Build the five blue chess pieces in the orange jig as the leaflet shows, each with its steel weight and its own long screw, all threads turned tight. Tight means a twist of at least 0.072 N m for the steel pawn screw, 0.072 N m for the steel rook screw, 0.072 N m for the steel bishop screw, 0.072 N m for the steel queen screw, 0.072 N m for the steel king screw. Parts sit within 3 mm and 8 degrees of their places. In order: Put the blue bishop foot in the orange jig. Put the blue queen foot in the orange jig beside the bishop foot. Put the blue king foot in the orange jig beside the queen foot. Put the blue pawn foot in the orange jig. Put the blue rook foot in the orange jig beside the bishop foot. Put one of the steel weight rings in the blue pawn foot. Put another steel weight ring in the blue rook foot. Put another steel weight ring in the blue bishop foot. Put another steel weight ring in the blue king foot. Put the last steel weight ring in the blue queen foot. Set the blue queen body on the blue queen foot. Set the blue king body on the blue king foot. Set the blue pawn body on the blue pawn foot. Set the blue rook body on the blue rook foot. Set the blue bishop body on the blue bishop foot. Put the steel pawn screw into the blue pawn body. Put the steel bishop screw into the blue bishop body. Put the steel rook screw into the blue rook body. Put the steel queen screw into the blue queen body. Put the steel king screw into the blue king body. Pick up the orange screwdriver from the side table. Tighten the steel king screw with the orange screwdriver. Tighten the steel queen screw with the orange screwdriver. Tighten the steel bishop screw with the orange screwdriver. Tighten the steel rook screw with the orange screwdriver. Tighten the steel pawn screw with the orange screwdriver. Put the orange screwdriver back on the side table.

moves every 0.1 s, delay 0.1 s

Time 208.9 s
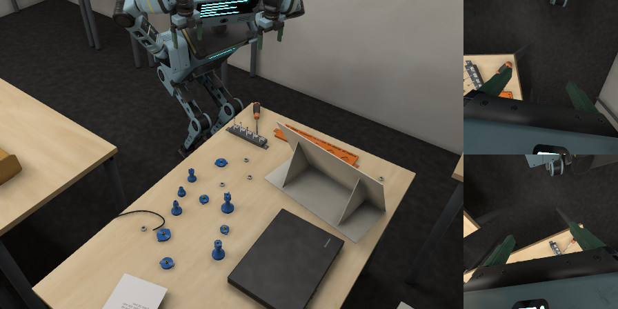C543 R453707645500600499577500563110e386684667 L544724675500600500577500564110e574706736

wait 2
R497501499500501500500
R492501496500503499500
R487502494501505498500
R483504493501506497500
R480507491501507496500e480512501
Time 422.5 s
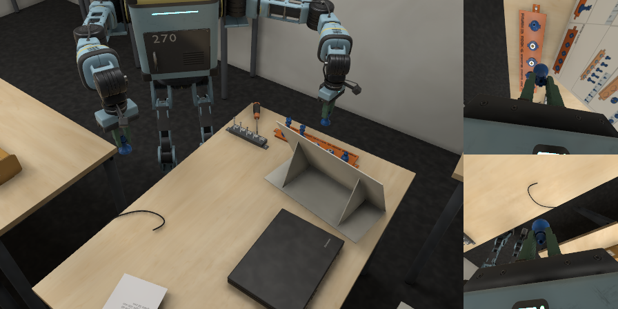C543 R417701479500600500423499436020e387656549 L594734557500600500434500425022e585669632

L522539505
L511543502500501500500
L504543500
L500542500e496512489
L499539501
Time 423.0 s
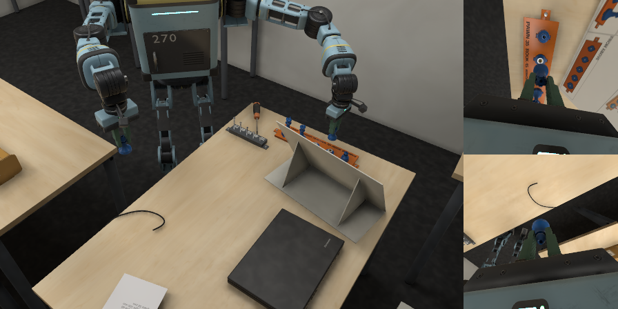C543 R417701479500600500423499436020e387656549 L602756559499600501433500426022e584676630

L500527500
L500516499
L500508500
hold
hold
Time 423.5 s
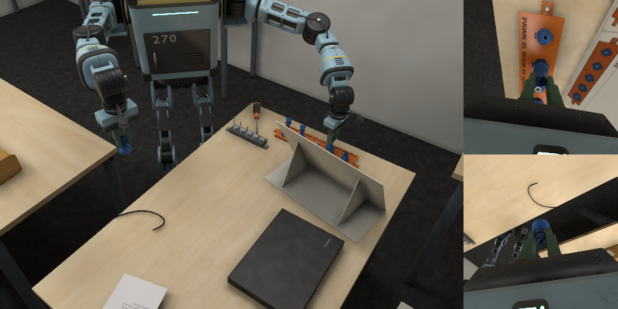C543 R417701479500600500423499436020e387656549 L602768560500600500433500426022e582680626

hold
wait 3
L501503500499498499500
L501507499498497498500
L501509499498498498500
L500508499
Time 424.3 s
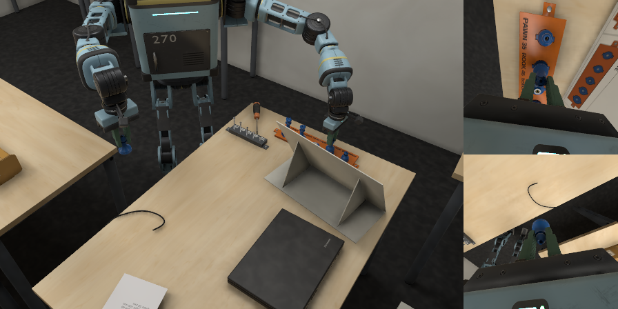C543 R417701479500600500423499436020e387656549 L603769559502600499435500424022e582681627

L500508500
L500507500
L500506500
L500504500
L500504500
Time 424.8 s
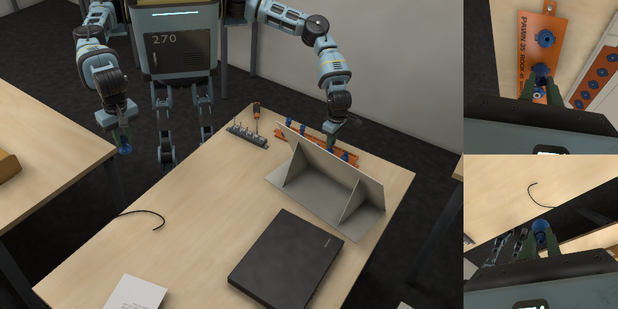C543 R417701479500600500423499436020e387656549 L603773559502600498435500424022e582683626

hold
hold
hold
L500502501500500500515
L500501501
hold
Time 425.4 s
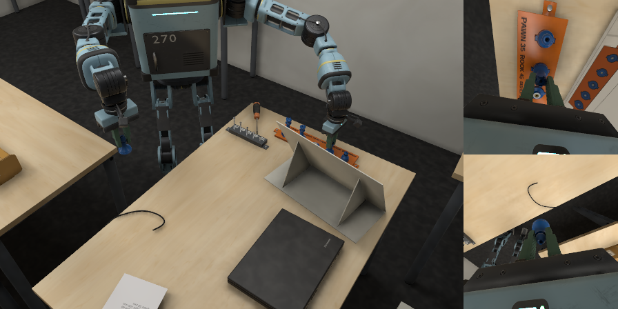C543 R417702479500600500423500436020e387656549 L603773559502600498435500424025e582683625

hold
hold
hold
hold
hold
L500492500
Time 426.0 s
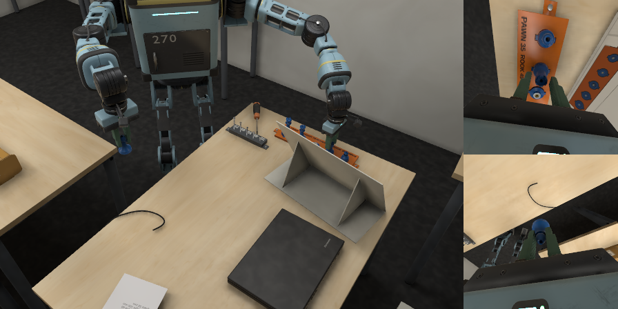C543 R417701479500600500423499436020e387656549 L603773559502600498435500424037e582683626

L498484500
L491477502500502500500
L480476505501504501500
L467486508501506501500
L455500510501508500500
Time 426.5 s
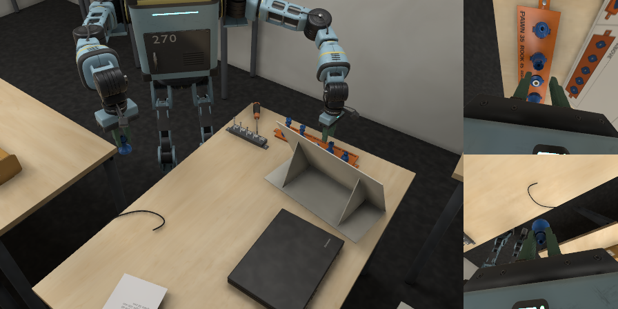C543 R417701479500600500423499436020e387656549 L596763561502600498432500426037e584678630

L450506511501508501500
L450506510500508501500
L450506511500509501500e500499499
L450506511501509501500
L450505510501509501500
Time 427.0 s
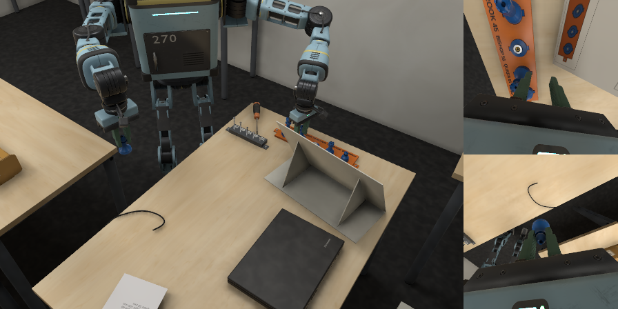C543 R417701479500600500423499436020e387656549 L569766566501600499421500439037e585677634

L450506511501509501500
L450506511501509501500
L452506511501509501500
L457505510500508500500
L464504508500506500500e493505485
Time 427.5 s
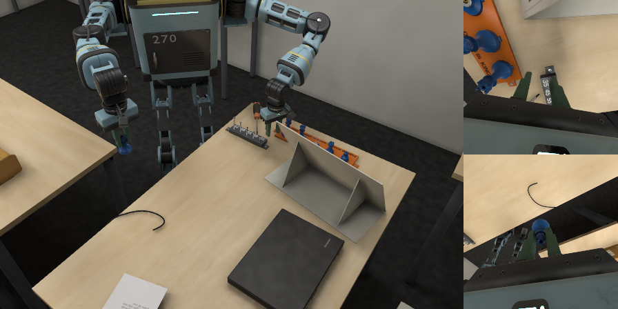C543 R417701479500600500423499436020e387656549 L542769571500600500412500453037e583681628

L475503506501504501500
L485502503501503501500
L493503502
L498501500500500500500
hold
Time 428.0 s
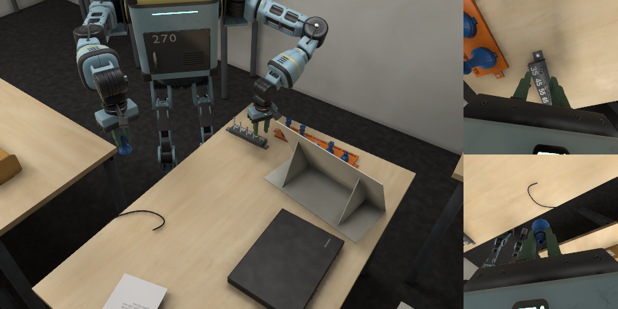C543 R417701479500600500423499436020e387656549 L532771573500600501409500458037e580683623

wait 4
L500503500500500500487
L500507499
L500511498
L501513498
L500511499
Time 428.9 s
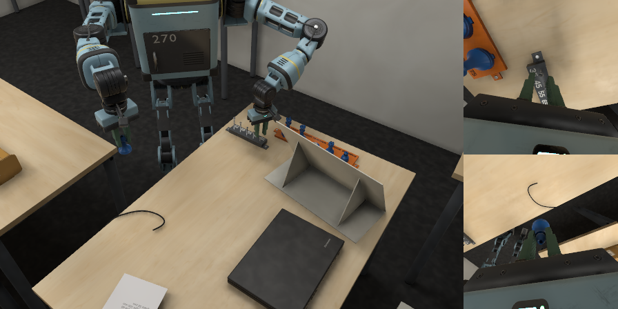C543 R417701479500600500423499436020e387656549 L532773573500600501409500458024e580685622

L500507500
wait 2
L500500500
hold
L500500500500500500476
hold
